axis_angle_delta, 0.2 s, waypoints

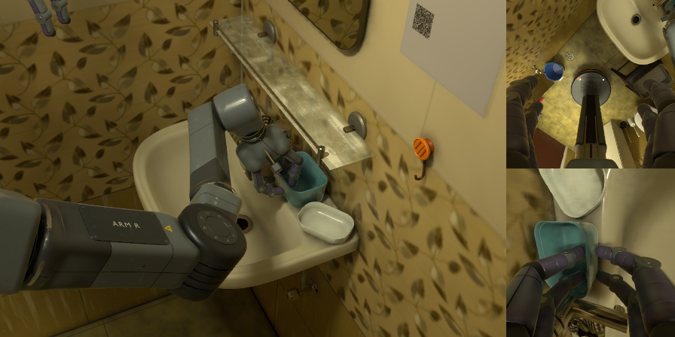R 780 -407 931, 29 -29 -91, -65 64 -41, 15, tips 22 -17 176, 22 17 176, -22 17 176, -22 -17 176. L 535 17 1397, 0 0 -100, 0 -100 0, 151, tips 22 88 176, 22 -88 176, -22 -88 176, -22 88 176. Camera -205 -673 1905, 70 24 -68, 34 -94 2

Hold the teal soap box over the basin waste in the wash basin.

right position: 0.0 0.0 -0.2; rotation: 0.98 0.07 0.17 0.4; gripper: 0.6; thumb: 0.0 0.5 0.0; index: 0.0 -0.5 0.0; middle: 0.0 -0.5 0.0; ring: 0.0 0.5 0.0
left position: -0.1 0.0 0.0
